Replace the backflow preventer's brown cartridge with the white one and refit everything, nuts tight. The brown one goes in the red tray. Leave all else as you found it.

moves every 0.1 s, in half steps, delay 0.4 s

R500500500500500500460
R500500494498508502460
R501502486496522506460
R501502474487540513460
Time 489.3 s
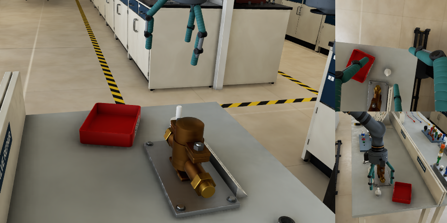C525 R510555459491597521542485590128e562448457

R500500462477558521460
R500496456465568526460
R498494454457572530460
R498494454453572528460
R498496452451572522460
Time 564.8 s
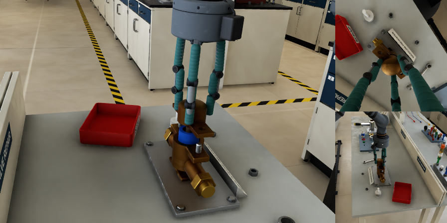C525 R517563393499600500595501530053e561457418

R524516595
R524522595
R526526595
R524526595
R524528593
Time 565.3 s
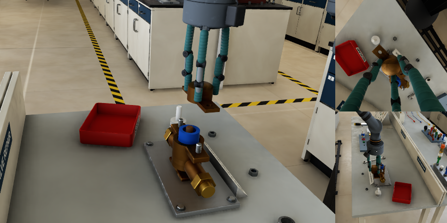C525 R523564419499600500595501530053e564450432

R522536589
R520546581
R515562561
R510574539500500500500
R505564516
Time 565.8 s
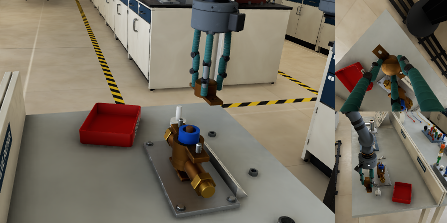C525 R529572445500600500595500530053e562449448

R504544504
R502528500
R500518500
R500508500
hold
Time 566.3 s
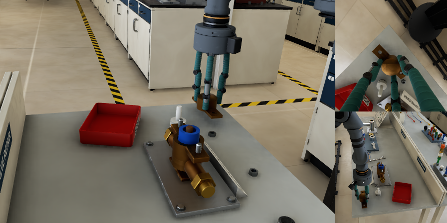C525 R532589459500600500595500530053e550458458

hold
hold
R500500500500500500515
hold
hold
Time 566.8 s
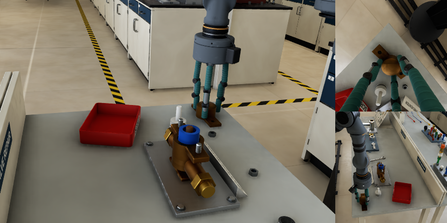C525 R532594459500600500595500530053e547462459

hold
hold
hold
hold
hold
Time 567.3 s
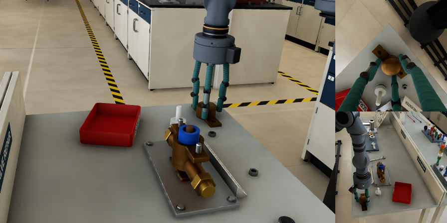C525 R533594459500600500595500530063e547462459

R500470498
R496438490500500500488
R490428463500500508500
R483434433499500518500
R476442413497498524500
R474450405495500526500
R474458405493500520500
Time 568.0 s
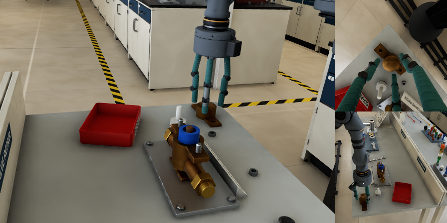C525 R532587458499600500595501530067e551457458

R475464403491500512500
R473468399492498504500
R475470399494498498500
R477476399498498492500
R477486399501500486500
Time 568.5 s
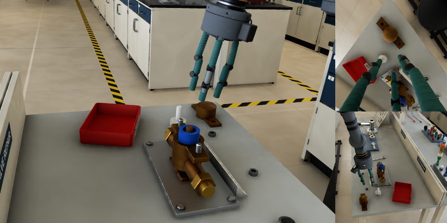C525 R527573439482598497594518530056e566446443

R477498399505500478500
R477506403509500474500
R482508417509500480500
R487504437505500488500
R492500466
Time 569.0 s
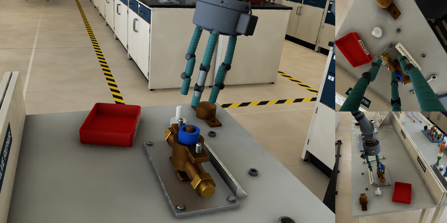C525 R521565409484599494594517530056e569448428

hold
hold
hold
R500524500500500500496
R500546500
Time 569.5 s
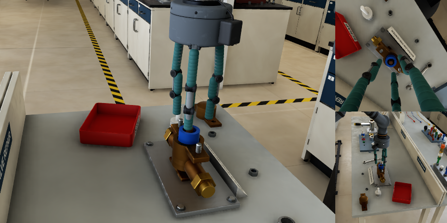C525 R517566390500600500595499530056e560461414

R500546500
R500532500500500500483
R502516500
hold
hold
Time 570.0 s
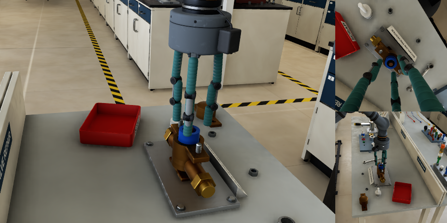C525 R517571390500600500595500530052e558463413

hold
R500474500
R500448500500500500494
R502434502
R514438509
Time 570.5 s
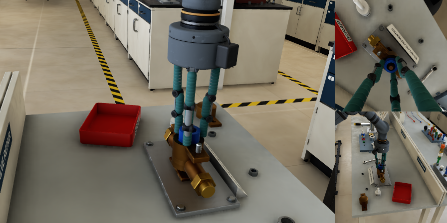C525 R517575390500600500595500530039e557465412

R545464526e543454514
R576496546
R590522550
R586542550
R578562546
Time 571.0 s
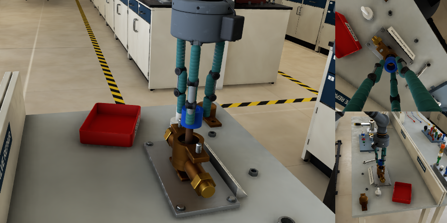C525 R517565390500600500595500530039e562458415

R570572539
R562578535
R555578531
R533568518
R512552507
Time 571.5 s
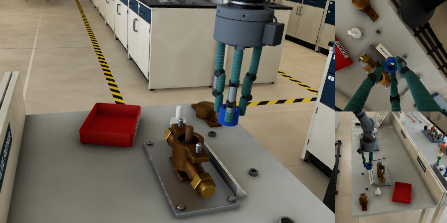C525 R538570403499600500595501530039e571450419

R502536500500500500500
R498524500
R498512500
hold
hold
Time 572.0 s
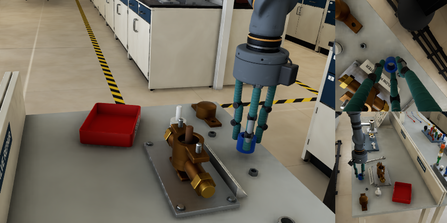C525 R550588409500600500595500530039e562458415

R500500500500500500513
hold
hold
hold
hold
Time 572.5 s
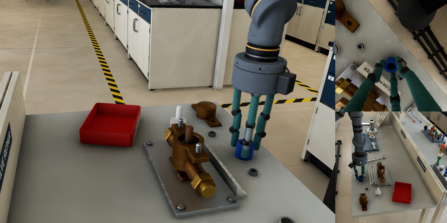C525 R549593409500600500595500530039e560461415

hold
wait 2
R496468498
R488438493498500504478
R473428485493500516500
R459434476489500523500
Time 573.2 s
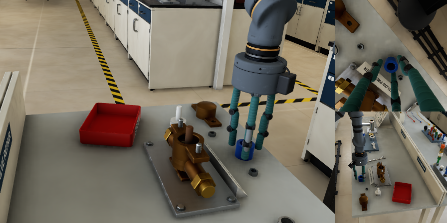C525 R550593409500600500595500530052e560461415

R443436467487500525500
R436438463489500522500
R426442458
R422454454500500498500
R426476456509500482500
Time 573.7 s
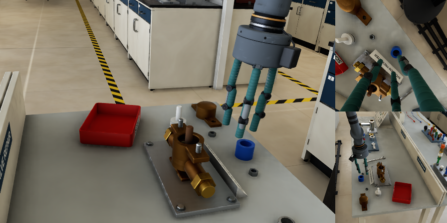C525 R543577405488599494595513530052e571450419

R436496465513500473500
R445504471511500477500
R457506474507500484500
R477502485504502492500
R492500494
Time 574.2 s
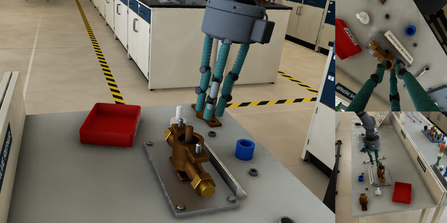C525 R526565395486599493594515530030e571449419

hold
R500498500498500502500
hold
R500504500500500500496
R500526500
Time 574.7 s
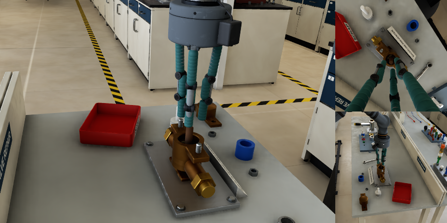C525 R517566390501600501595499530030e560461414

R498546500
R500546500
R500534500
R500516500
R500504500
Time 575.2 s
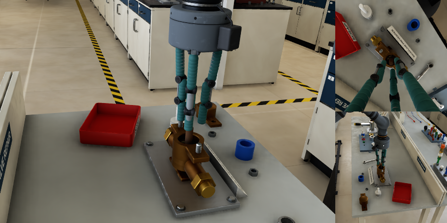C525 R517568390500600500595500530030e559462413

hold
R500500500500500500483
hold
hold
hold
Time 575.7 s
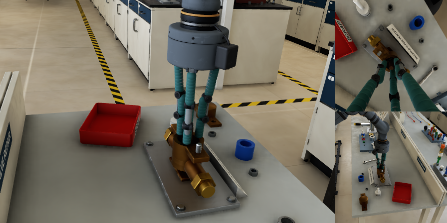C525 R516576390500600500595500530026e557465412

hold
hold
R500500500500500500495
R500500500500500500504
hold
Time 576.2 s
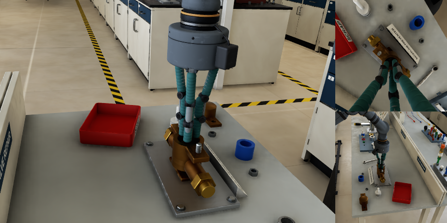C525 R516576390500600500595500530013e557465412

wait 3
R500474500
R500448500
R502432500
R496434506
R473448531
R449468560
R434490577
R430506581
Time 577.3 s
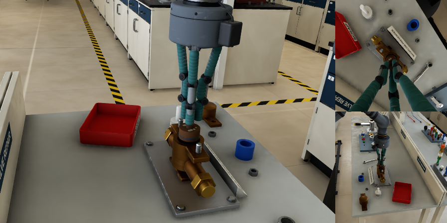C525 R517567390500600500595500530013e560461414

R432518579
R434528577
R434536575
R434542575
R436544573
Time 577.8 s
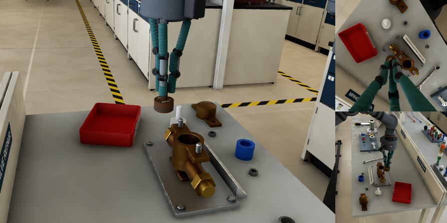C525 R502560407501600500595499530013e554462425

R439542569
R449534556
R464524540
R481512521
hold
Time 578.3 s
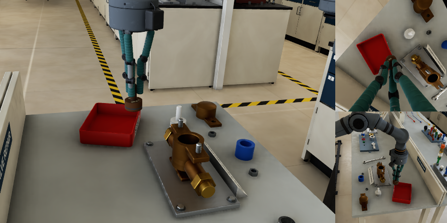C525 R486569425501600500595499530013e540476437

hold
hold
R500524500
R500546500
R498548500
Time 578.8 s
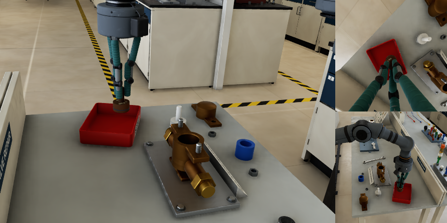C525 R478575434500600500595500530013e534486443

R498536500
R500526500
R500520500
R500512500
R500504500
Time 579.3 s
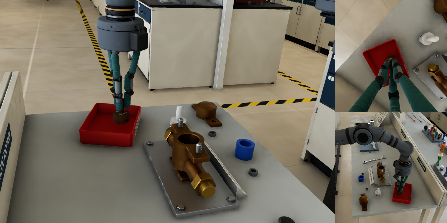C525 R478583434500600500595500530013e533490443

hold
hold
R500502500500500500515
hold
hold
hold
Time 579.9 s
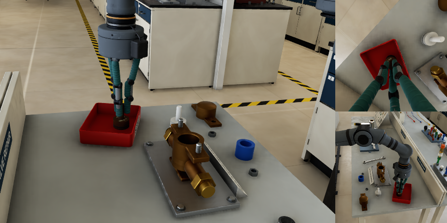C525 R478586434500600500595500530013e533492443

hold
hold
hold
hold
R504470500
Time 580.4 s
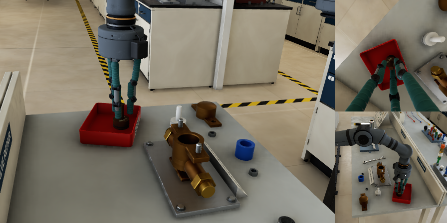C525 R478587434500600500595500530028e533492443

R508442500500500504512
R516446501497500514500e535414488
R524468501497500522500
R526480497497500528500
R522484499494500532500
R522488503494498532500
R520490499495498530500
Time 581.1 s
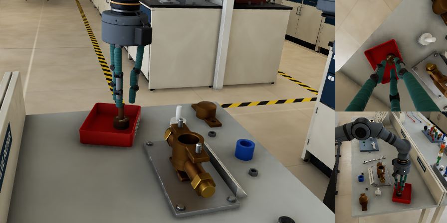C525 R479579435497600500595503530031e537481442

R518492497497500528500
R520496503499502520500e509466522
R525498511502502510500e498474534
R527500515
R528500507498500502500
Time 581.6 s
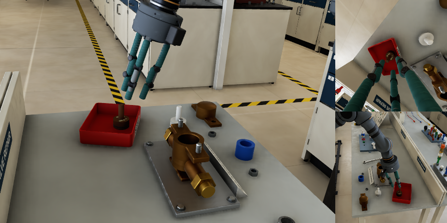C525 R485574434467594494590534529040e551462441

R528500499498498504500
R528500501500498504500
R526498503500500504500
R528502501500500496500
R532506502501500486500
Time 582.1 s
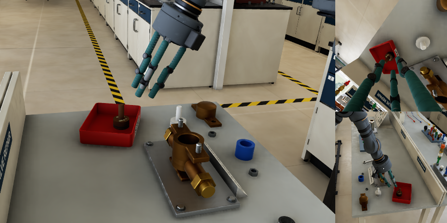C525 R491573436457590494586543528040e553456447

R534506502503500482500
R530506497501500482500
R521508489499498482500
R516508497501500484500
R518508507505500484500
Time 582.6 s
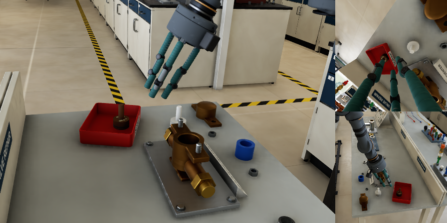C525 R499573437458591494586542529040e555454449

R520506511507502484500
R518506511505502480500
R522510507505502472500
R526510505506500468500
R530508505505500474500
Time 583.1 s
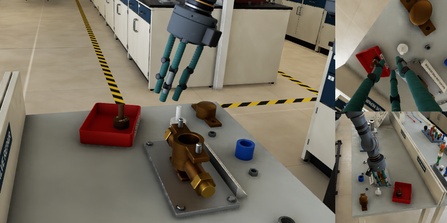C525 R504575436471596494591529530040e557454442

R528506505503500482500
R518502501500500490500
hold
hold
hold
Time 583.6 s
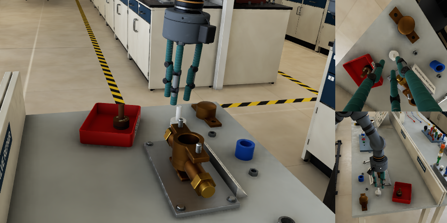C525 R511577438494600499595506530040e553458441

R496516504500500500488
R494532506
R494538504
R498536500
R500528500
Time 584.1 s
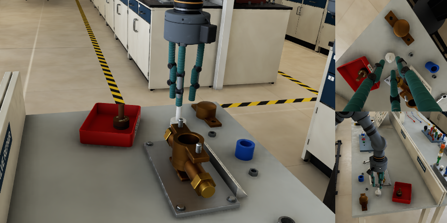C525 R514577438500600500595500530040e553459441

R502520500
R500510500
R500504500
hold
R500500500500500500481
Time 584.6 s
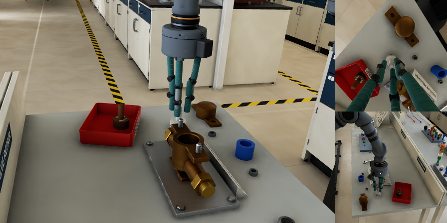C525 R513586439500600500595500530028e548465441

hold
hold
hold
hold
hold
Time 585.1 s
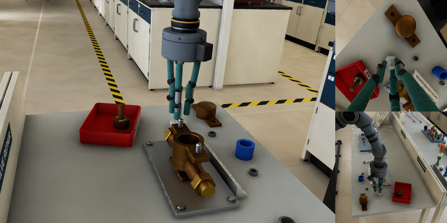C525 R513587439500600500595500530027e547465441

R500500500500500500495
R500500500500500500504
hold
hold
hold
